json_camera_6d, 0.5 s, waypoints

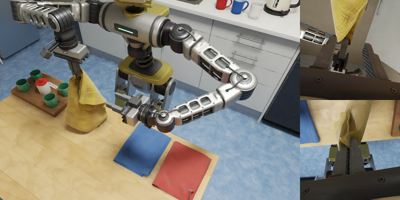R -270 -99 848, -1 69 73, -92 -30 27, 2. L -131 1 834, -86 -33 39, -51 62 -60, 44. Base. Camera 1691, 1 -69 -72
{"right": {"position": [-0.270, -0.099, 0.848], "rotation": [-0.398, 0.663, -0.634, -0.917, -0.296, 0.266], "gripper": 0.002}, "left": {"position": [-0.131, 0.001, 0.834], "rotation": [0.042, 0.714, 0.699, -0.506, 0.618, -0.602], "gripper": 0.044}, "base": [0.000, 0.000, 0.000]}

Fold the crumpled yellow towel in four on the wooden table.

{"right": {"position": [-0.271, -0.103, 0.844], "rotation": [-0.046, 0.724, -0.688, -0.999, -0.042, 0.022], "gripper": 0.000}, "left": {"position": [-0.142, -0.025, 0.818], "rotation": [0.024, 0.704, 0.710, -0.506, 0.621, -0.598], "gripper": 0.044}, "base": [0.000, 0.000, 0.000]}
